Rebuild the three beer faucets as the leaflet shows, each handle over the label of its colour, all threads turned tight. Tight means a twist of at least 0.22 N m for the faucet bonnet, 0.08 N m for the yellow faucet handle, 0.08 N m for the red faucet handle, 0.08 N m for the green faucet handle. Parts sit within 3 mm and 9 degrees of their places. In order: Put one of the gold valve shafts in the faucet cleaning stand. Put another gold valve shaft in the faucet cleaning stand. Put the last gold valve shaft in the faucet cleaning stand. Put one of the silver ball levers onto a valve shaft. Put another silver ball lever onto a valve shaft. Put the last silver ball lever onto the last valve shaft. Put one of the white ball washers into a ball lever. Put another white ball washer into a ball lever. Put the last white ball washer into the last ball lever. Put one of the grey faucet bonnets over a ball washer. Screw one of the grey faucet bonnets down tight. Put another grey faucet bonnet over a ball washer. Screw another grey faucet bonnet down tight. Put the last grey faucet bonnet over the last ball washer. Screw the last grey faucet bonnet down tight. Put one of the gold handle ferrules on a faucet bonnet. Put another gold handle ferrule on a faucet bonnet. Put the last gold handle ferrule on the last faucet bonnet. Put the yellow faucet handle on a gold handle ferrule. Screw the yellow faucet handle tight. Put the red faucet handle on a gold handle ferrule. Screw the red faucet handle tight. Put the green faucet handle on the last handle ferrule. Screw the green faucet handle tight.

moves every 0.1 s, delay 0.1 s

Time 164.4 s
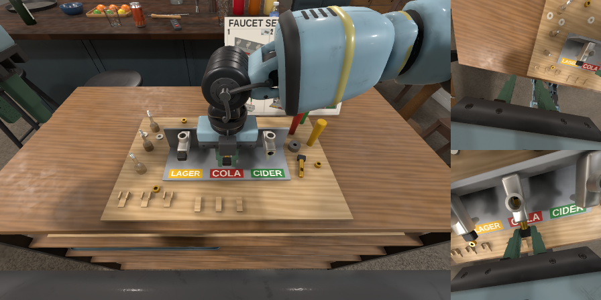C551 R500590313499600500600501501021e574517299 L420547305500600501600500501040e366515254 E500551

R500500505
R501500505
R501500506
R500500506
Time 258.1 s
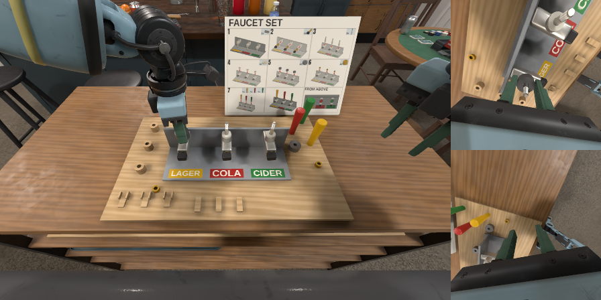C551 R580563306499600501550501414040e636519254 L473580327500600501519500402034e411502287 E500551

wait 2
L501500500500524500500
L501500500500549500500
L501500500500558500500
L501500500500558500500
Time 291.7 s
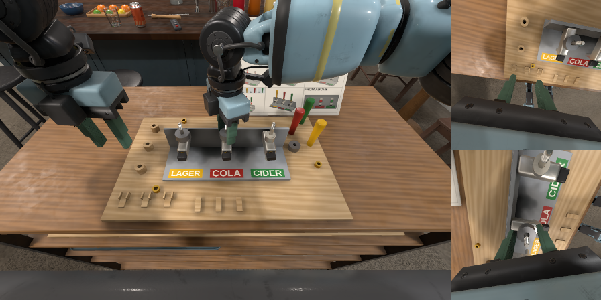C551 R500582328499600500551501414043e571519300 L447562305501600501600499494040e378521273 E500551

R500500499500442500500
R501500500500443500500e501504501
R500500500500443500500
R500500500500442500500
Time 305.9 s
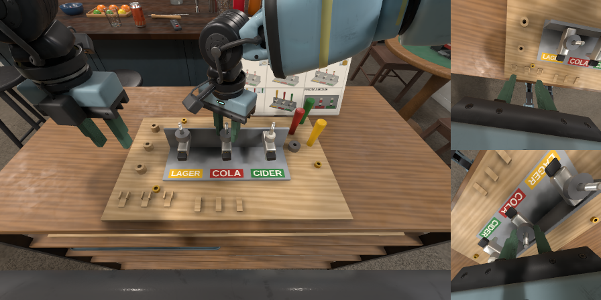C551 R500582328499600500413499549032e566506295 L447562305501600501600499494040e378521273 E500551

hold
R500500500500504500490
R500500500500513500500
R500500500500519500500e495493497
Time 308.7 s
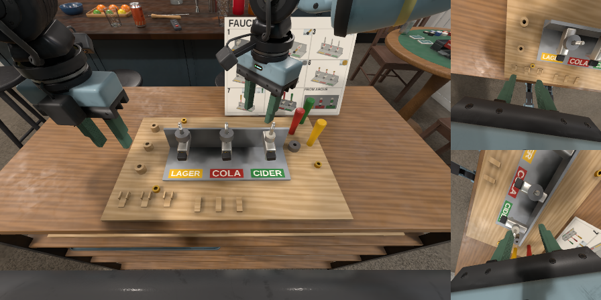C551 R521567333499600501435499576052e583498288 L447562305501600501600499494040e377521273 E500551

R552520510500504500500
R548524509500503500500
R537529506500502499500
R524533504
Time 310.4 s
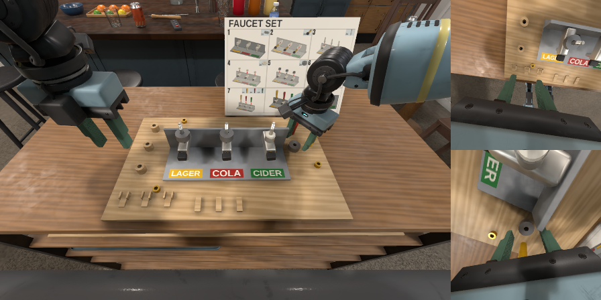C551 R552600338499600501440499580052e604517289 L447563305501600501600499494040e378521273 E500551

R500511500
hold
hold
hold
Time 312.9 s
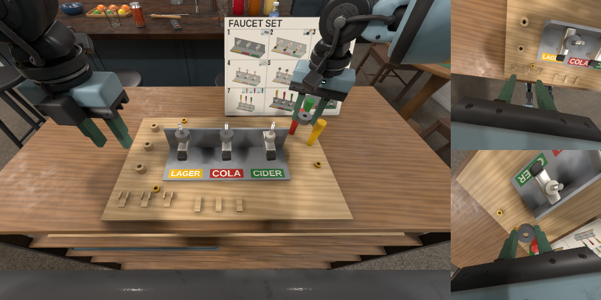C551 R548576337500600500405500532034e604510285 L447563305501600501600499494040e378521273 E500551

R492495496499453500500
R492495497499454500500
R492494497500454500500e498502502
R492494497500453500500e498500501
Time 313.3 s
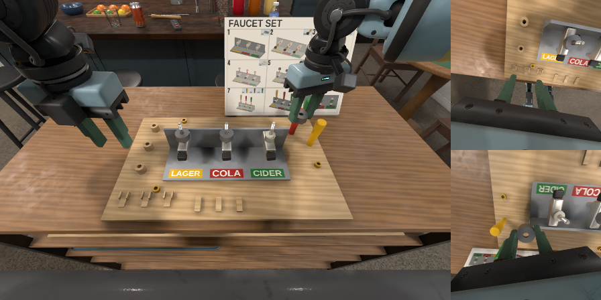C551 R545574336500600499407500463034e603512287 L447562305501600501600499494040e378521273 E500551

R492494497500453500500e497501502
R492494497499454500500e497503503
R492494497499454501500e498504503
R492494497500453501500e498504503
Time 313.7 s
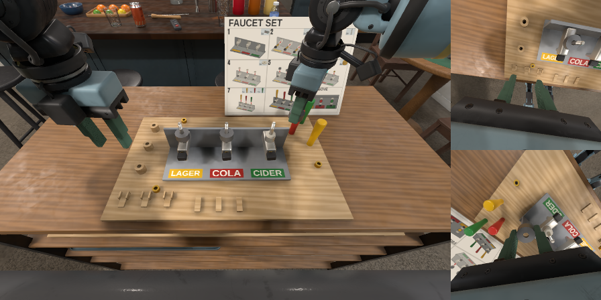C551 R541571334501600500454500411034e602513288 L447562305501600501600499494040e378521273 E500551

R492494496500453500500e499504502
R492494496500453500500e497501502
R492494497499453500500
R492494497499453500500
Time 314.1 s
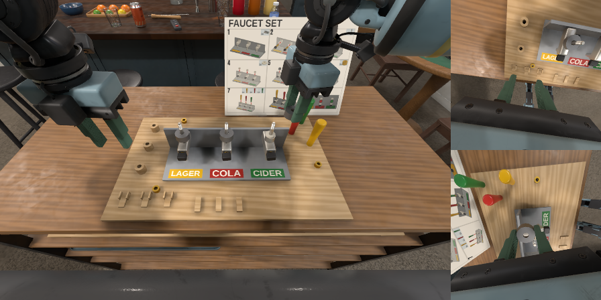C551 R538568333500600501524501403034e601514289 L447562305501600501600499494040e378521273 E500551

R492495497499454501500
R492495497500454501500
R492495497500453500500e495501503
R492495496500453499500e494500503
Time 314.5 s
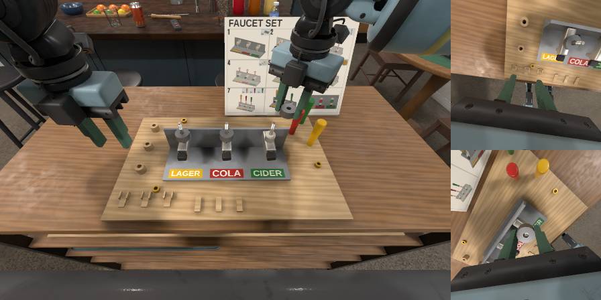C551 R535566332499600500576501435034e599517291 L447562305501600501600499494040e378521273 E500551

R492495496500454500500e496503503
R492496497500453500500e494503504
R492495497500453500500e495502503
R493496497500455500500e494503504
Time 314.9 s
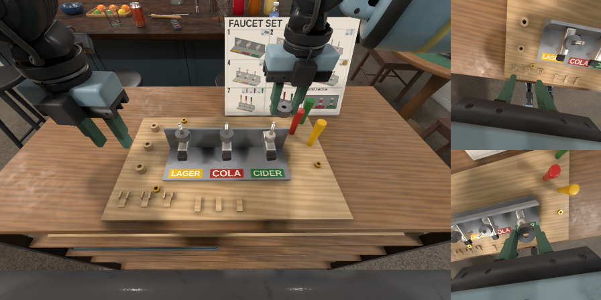C551 R531564330499600500599501510034e597517292 L447562305501600501600499494040e378521273 E500551

R493497497500459500500e495502503
R494501497500465500500
R496511498499477500500
R498520500500488500500
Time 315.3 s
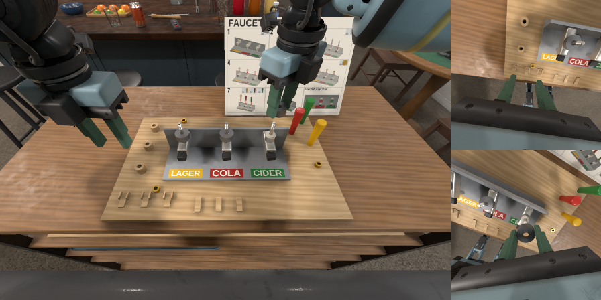C551 R528563329499600500575500566034e595519293 L447562305501600501600499494040e378521273 E500551

R499521500
R500516500
R501509500
hold
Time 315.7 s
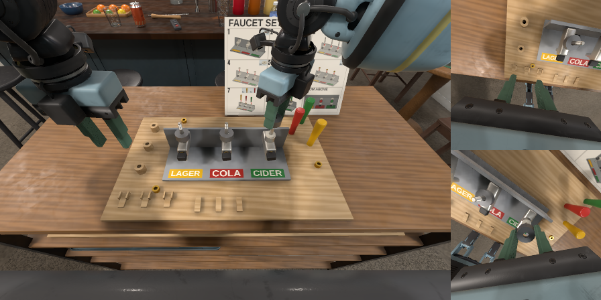C551 R527571328499600500567500574034e596523294 L447562305501600501600499494040e378521273 E500551

hold
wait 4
R500501500
R500503500
R501505500
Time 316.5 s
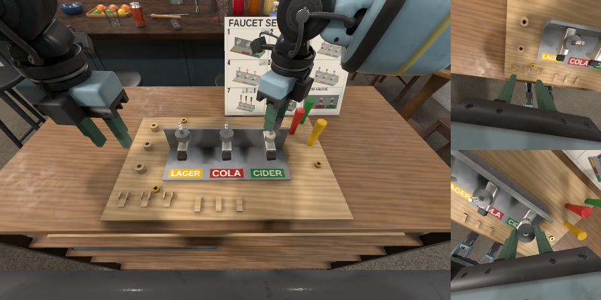C551 R527572328499600500568500574034e596524294 L447562305501600501600499494040e378521273 E500551

R501506500
R500506500
R500505500
R500505499
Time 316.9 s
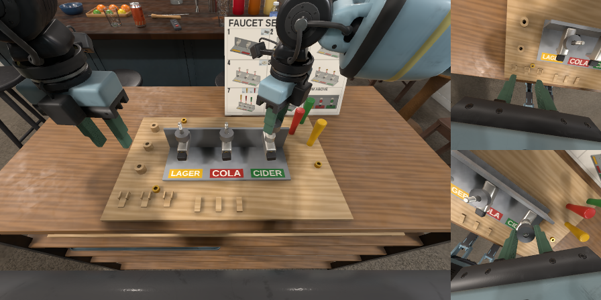C551 R527574328499600500568500574034e596525294 L447562305501600501600499494040e378521273 E500551

R500505499
R500506500
R500506501
R500505500
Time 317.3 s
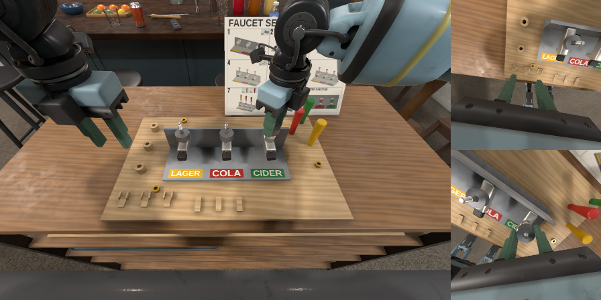C551 R527577328499600500568500574034e597526295 L447562305501600501600499494040e378521273 E500551

R500505500
R500505500
R500505500
R500506500
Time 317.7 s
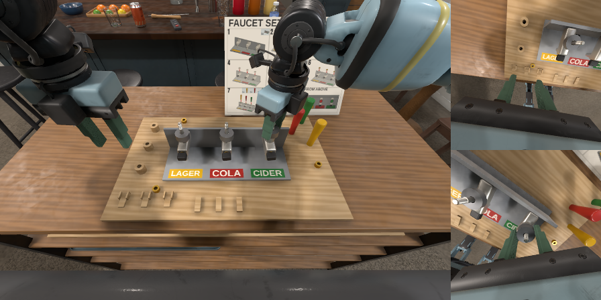C551 R527579328499600500568500574034e597527295 L447562305501600501600499494040e378521273 E500551

R500506500
hold
R500502499
hold
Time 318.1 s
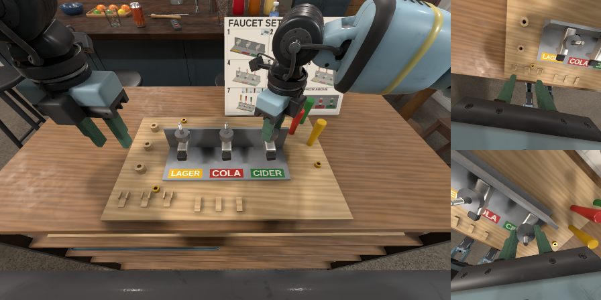C551 R528581328499600500568500574034e597528295 L447562305501600501600499494040e378521273 E500551

hold
R500500500
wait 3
R500501500500523500500
R500502499500547500500
R500502499500556500500
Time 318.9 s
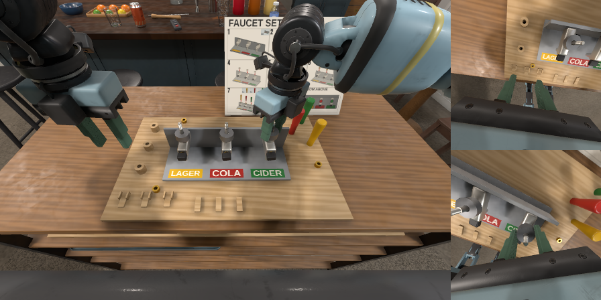C551 R528581328499600500583500555034e597528295 L447562305501600501600499494040e378521273 E500551

R500502499500556500500e500494499
R500502499500557500500
R500502499500557500500
R500502499500557500500e500495499
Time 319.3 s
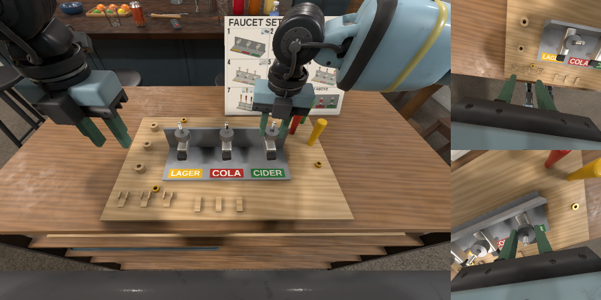C551 R528581328499600501596501473034e597526294 L447562305501600501600499494040e378521273 E500551

R499502499500557500500
R499502499500557500500
R499502499500556501500e500494499
R499502499500556501500
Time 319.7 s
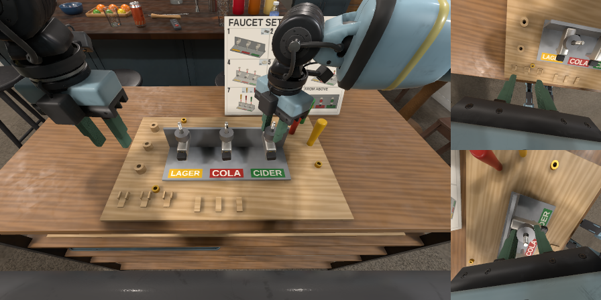C551 R528581328499600500542500409034e596524294 L447562305501600501600499494040e377521273 E500551

R499502499500557500500
R499502500500557500500
R499502500500556500500e500493498
R499502500500557500500
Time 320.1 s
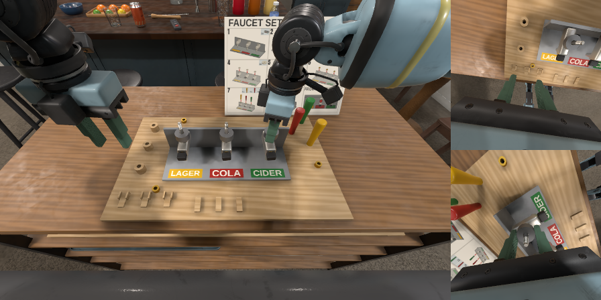C551 R528581328499600500459500409034e596522294 L447562305501600501600499494040e377521273 E500551

R499502500500557500500
R500502500500557500500e499492498
R500502500500556500500
R500502500500556500500
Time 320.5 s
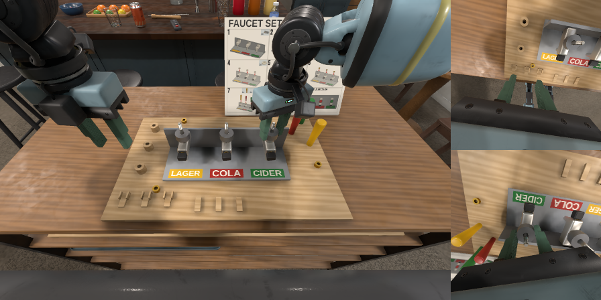C551 R528581328499600500404499472034e596518293 L447562305501600501600499494040e378521273 E500551

R500502500500557500500e497490498
R500502500500557500500
R500502500500557500500
R500502500500556500500
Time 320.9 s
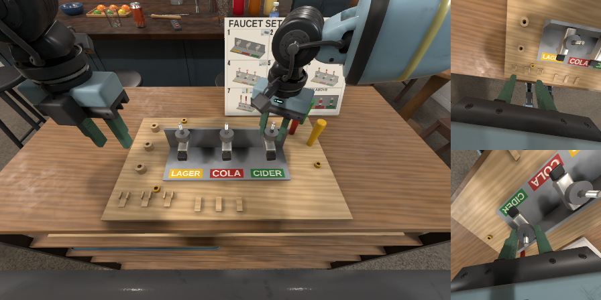C551 R528582329499600500416499555034e595515292 L447563305501600501600499494040e378521273 E500551

R500502500500556500500
R500502500500557500500e495488497
R500502500500553500500
R500502500500533500500
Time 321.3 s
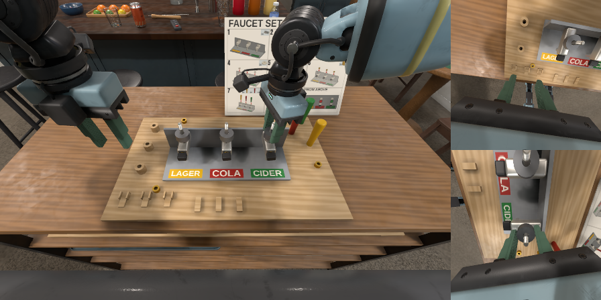C551 R527581328499600500486500599034e593510291 L447562305501600501600499494040e378521273 E500551

R500502500500507500510
R500502500500477500509
R500502500500454500500
R500500500500444500500
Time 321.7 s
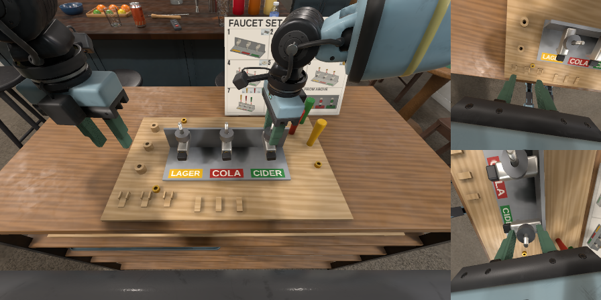C551 R527582328499600500480500598043e593510291 L447562305501600501600499494040e378521273 E500551

R500500500500442500500e503508502
R500500500500443500500
R500500500500443500500
R500500500500442500500
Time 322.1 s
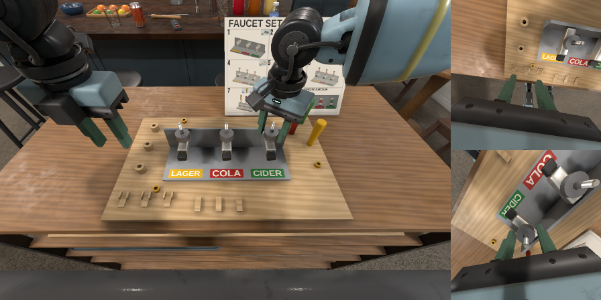C551 R528582328499600500412499548043e594514292 L447562305501600501600499494040e378521273 E500551

R500500500500442500500e503507501
R500500500500443500500
R500500500500443500500
R500501500500443500500e503508501
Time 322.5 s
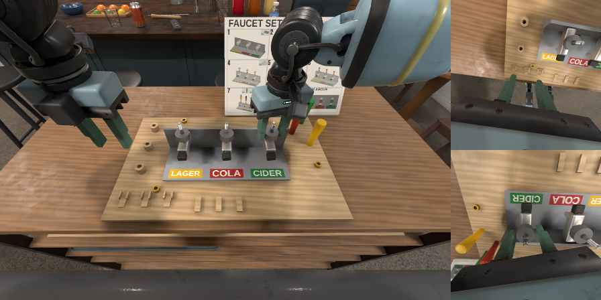C551 R527582328499600500407499463043e595518293 L447562305501600501600499494040e378521273 E500551

R500500500500442500500
R500500500500442500500
R500500500500443500500e501506501
R500501500500443500500
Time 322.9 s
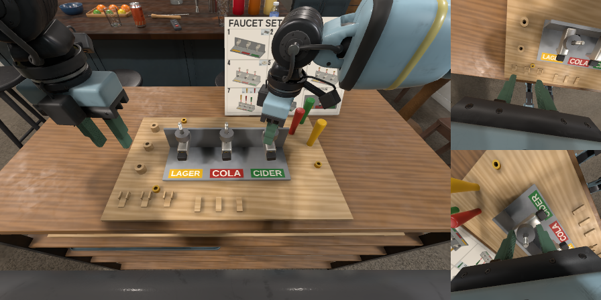C551 R528582328499600500459500409043e596522294 L447562305501600501600499494040e378521273 E500551

R500500500500443500500e500504501
R500500500500442500500
R499500500500442500500
R500500500499443500500
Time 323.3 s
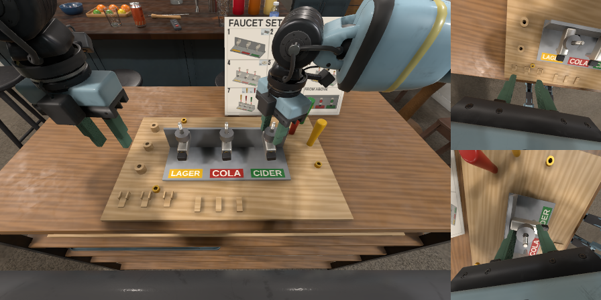C551 R528582328499600501543501410043e597524294 L447562305501600501600499494040e378521273 E500551

R500500500499443500500e499502501
R500501500500443500500
R500500500500443500500
R500500500500443500500
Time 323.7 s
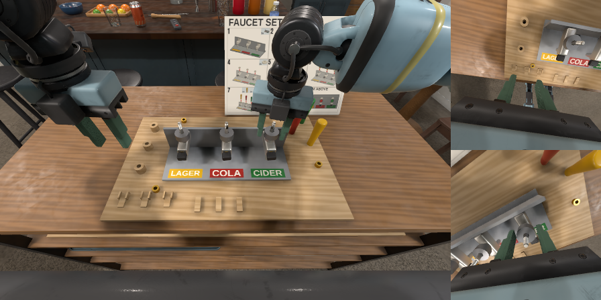C551 R527581328499600500599501486043e597526294 L447562305501600501600499494040e378521273 E500551

R500500500500443500500e501503500
R500500500500442500500
R500500500500446500483
R500501500500467500500
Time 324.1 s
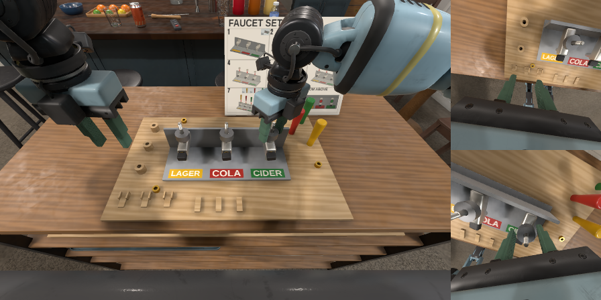C551 R527582328499600500575501567043e597528295 L447562305501600501600499494040e378521273 E500551

R500500500500488500500
hold
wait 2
R500500500500500500492
hold
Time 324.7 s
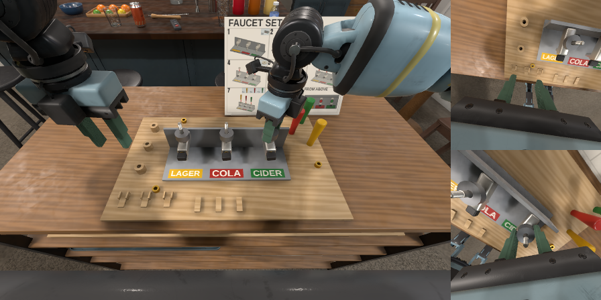C551 R528582328499600500560501580032e597530295 L447562305501600501600499494040e378521273 E500551

hold
R499500500500525500500
R499500500500549500500e500494499
R500500500500557500500
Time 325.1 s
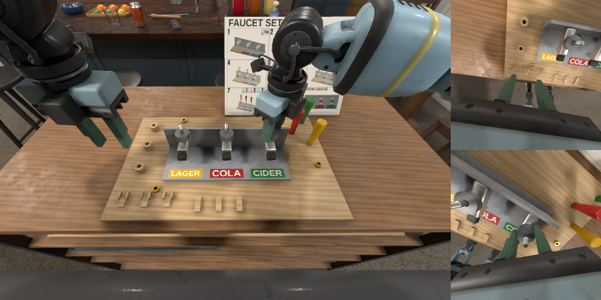C551 R528582328499600500578501562032e597530295 L447562305501600501600499494040e377521273 E500551

R500500500500557500500
R500500500500558500500
R500500500500558500500e499492499
R500500500500558500500
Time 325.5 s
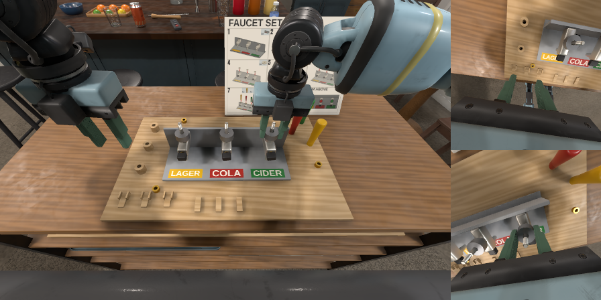C551 R528582328499600500598501480032e597528295 L447562305501600501600499494040e378521273 E500551

R500500500500558500500
R500500500500558500500
R500500500500557500500e499493499
R500500500500557500500
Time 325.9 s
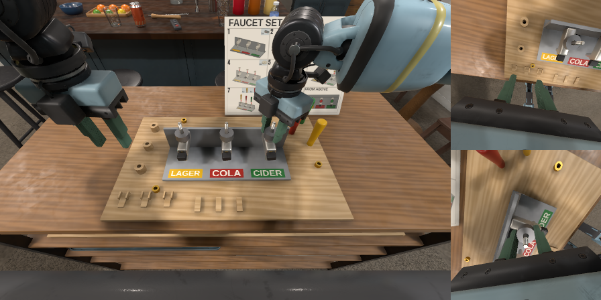C551 R528582328499600500547501412032e597525294 L447562305501600501600499494040e378521273 E500551

R500500500500557500500
R500500500500558500500
R500500500500558500500e499492498
R500500500500558500500
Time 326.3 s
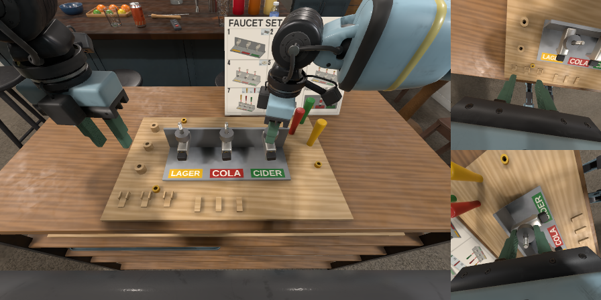C551 R528582328499600500473500404032e596523294 L447562305501600501600499494040e378521273 E500551

R500500500500558500500
R500500500500557500500e499492498
R500500500500557500500
R500500500500558500500
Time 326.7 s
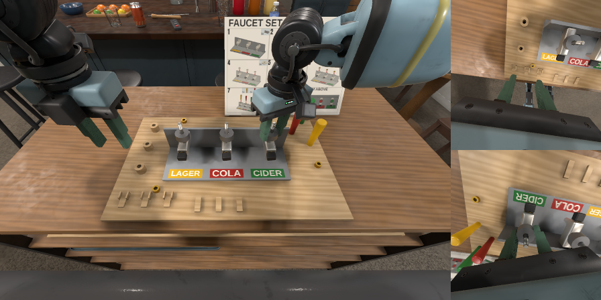C551 R528582328499600500405499469032e596519293 L447562305501600501600499494040e378521273 E500551

R500500500500558500500e497490498
R500500500500558500500
R500500500500558500500
R500500500500557500500
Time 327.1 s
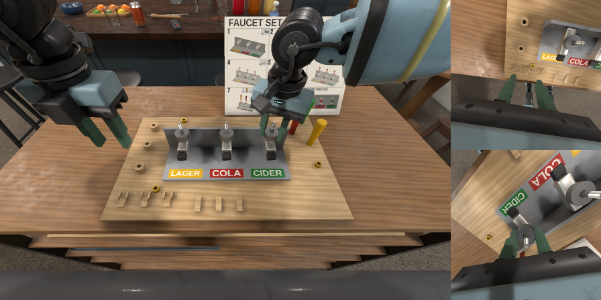C551 R528582328499600500416499554032e595515292 L447562305501600501600499494040e378521273 E500551

R500500500500557500500e496488497
R500500500500558500500
R500500500500554500500
R500500500500533500500
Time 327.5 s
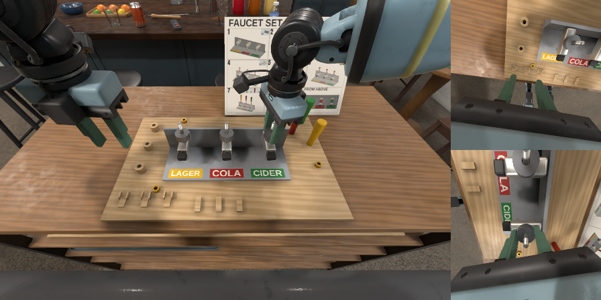C551 R528582328499600500477500597032e593511291 L447562305501600501600499494040e378521273 E500551

R500500500500508500511
R500500500500478500500
R500500500500454500500
R500500500500444500500e503508502
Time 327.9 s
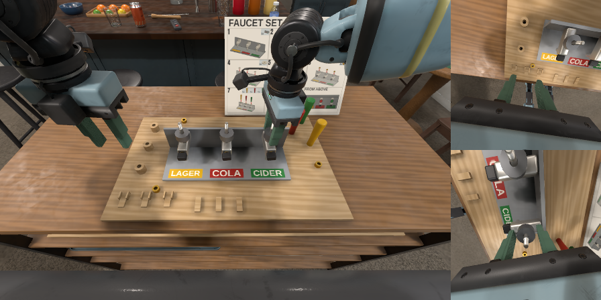C551 R528582328499600500481500598043e593510291 L447562305501600501600499494040e378521273 E500551

R500500500500443500500
R500500500500443500500
R500500500500443500500
R500500500500442500500e502508502
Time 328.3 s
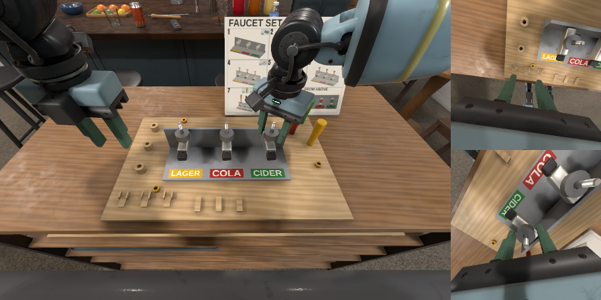C551 R528582328499600500413499549043e595515292 L447562305501600501600499494040e378521273 E500551

R500500500500442500500
R500500500500443500500
R500501500500443500500e503508501
R500500500500443500500
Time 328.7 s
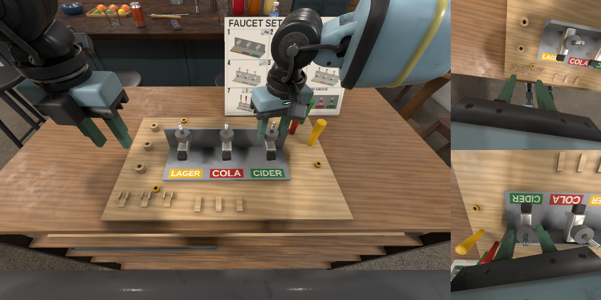C551 R528582328499600500407499464043e596519293 L447562305501600501600499494040e378521273 E500551

R500500500500442500500e501505501
R500500500500442500500
R500500500500443500500
R500500500500443500500
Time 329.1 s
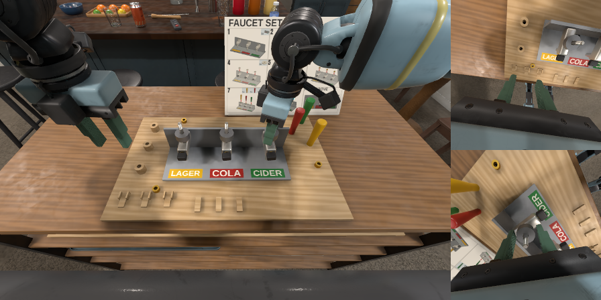C551 R528582328499600500468500405043e596521294 L447562305501600501600499494040e378521273 E500551

R500500500500443500500e500504501
R500500500500443500500
R499500500500443500500
R500501500499442500500
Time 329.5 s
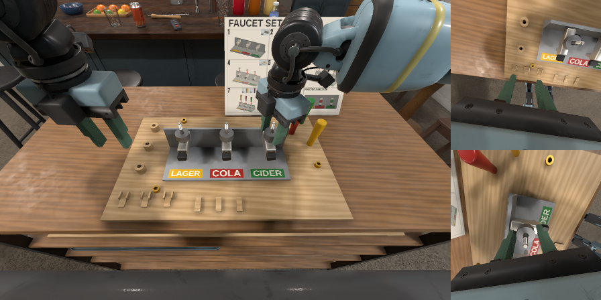C551 R528582328499600501552501415043e597524294 L447562305501600501600499494040e378521273 E500551

R500500500499442500500e500505501
R500500500500443500500
R500499500500443500500
R500500500500443500500e499503501
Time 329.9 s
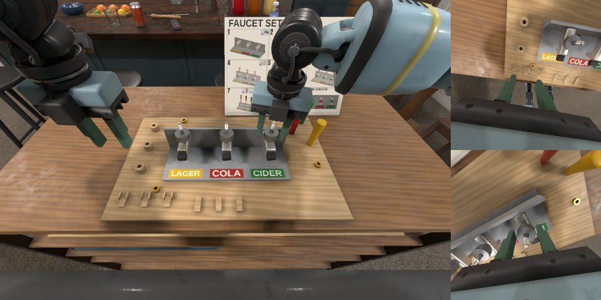C551 R527582328499600500597501475043e597527295 L447562305501600501600499494040e378521273 E500551

R500501500500443500500
R500500500500442500500
R500500500500446500483
R500500500500467500500
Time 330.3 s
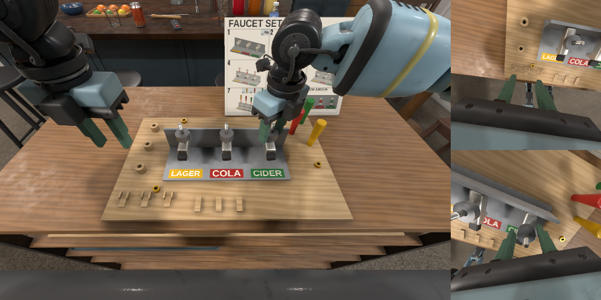C551 R527582328499600500575501566043e597530295 L447563305501600501600499494040e378521273 E500551

R500500500500489500500
R500500500
R500500500500500500500
hold
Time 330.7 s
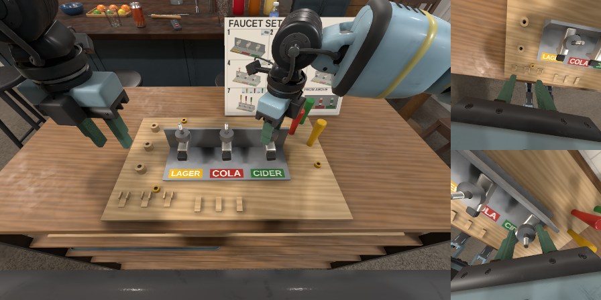C551 R527582328499600500561501579043e597531295 L447563305501600501600499494040e378521273 E500551

hold
hold
hold
R500500499500524500500e500493499
R500500499500548500490
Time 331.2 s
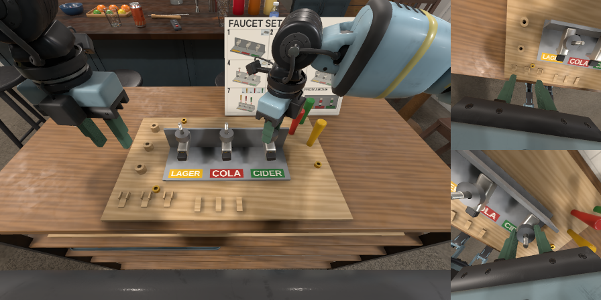C551 R528582328499600500565500576033e597531295 L447562305501600501600499494040e378521273 E500551

R500500499500557500500
R500500499500558500500
R500500499500558500500
R500500499500557500500e499492499
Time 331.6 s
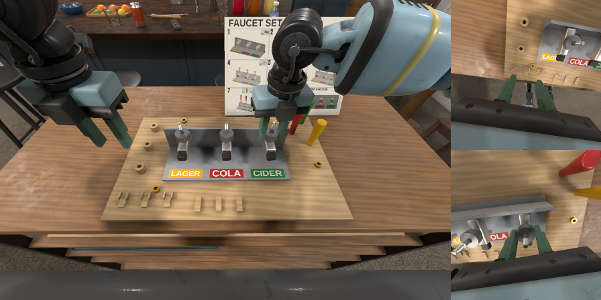C551 R528582328499600500600501501033e597528295 L447562305501600501600499494040e378521273 E500551

R500500499500557500500
R499500499500558500500
R499500499500558500500
R499500499500557500500e499493499
